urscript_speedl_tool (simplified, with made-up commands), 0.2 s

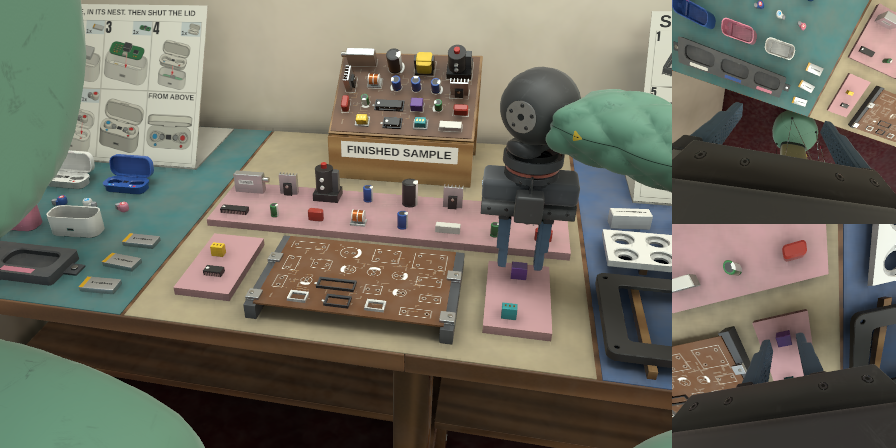R 220 485 705, 0 100 0, 97 0 -24, 34. L -414 264 792, 0 100 0, 99 0 -12, 110. Camera 1350, -2 52 86, 100 4 0

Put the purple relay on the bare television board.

right: speedl(in_tool([0.001, 0.000, 0.041, 0.00, 0.00, 0.00]), a=5)
right: rq_move(176)
left: speedl(in_tool([0.000, 0.000, 0.000, 0.00, 0.00, 0.00]), a=5)
left: rq_move(0)
